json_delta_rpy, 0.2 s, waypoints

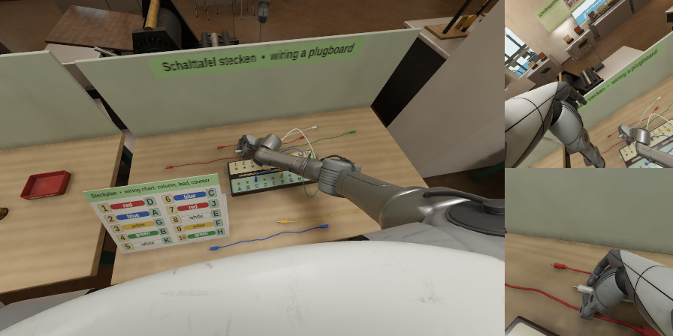R 707 -49 803, -2 57 -82, 100 3 0, 8, tips 17 33 121, 19 67 123, 7 47 80, -11 43 71. L 553 -106 1472, 0 0 -100, -100 0 0, 73, tips 9 10 133, 16 -112 134, 6 -47 80, -11 -44 71. Base. Head -10 59. Camera 122 -13 1610, 50 -9 -86, -18 -98 0

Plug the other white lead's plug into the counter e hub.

{"right": {"position": {"x": -0.5, "y": 0.5, "z": -2.3}, "rotation": {"roll": -0.5, "pitch": 0.1, "yaw": 0.2}, "grip": 0.03, "thumb": {"thumb_x": -0.1, "thumb_y": 2.4, "thumb_z": 1.1}, "index": {"index_x": 0.0, "index_y": -4.0, "index_z": 1.0}, "middle": {"middle_x": -0.1, "middle_y": -0.6, "middle_z": 0.5}, "ring": {"ring_x": -0.2, "ring_y": 0.0, "ring_z": -0.9}}, "left": {"position": {"x": 0.6, "y": -0.3, "z": 0.2}, "rotation": {"roll": 0.0, "pitch": -0.1, "yaw": 0.0}, "thumb": {"thumb_x": 0.0, "thumb_y": -0.2, "thumb_z": 0.1}, "index": {"index_x": -0.1, "index_y": -0.3, "index_z": 0.7}, "middle": {"middle_x": 0.2, "middle_y": 0.0, "middle_z": 1.3}, "ring": {"ring_x": 0.1, "ring_y": 0.5, "ring_z": 0.5}}, "base": {"forward": 0.0, "left": 0.1, "turn_left": 0.0}}
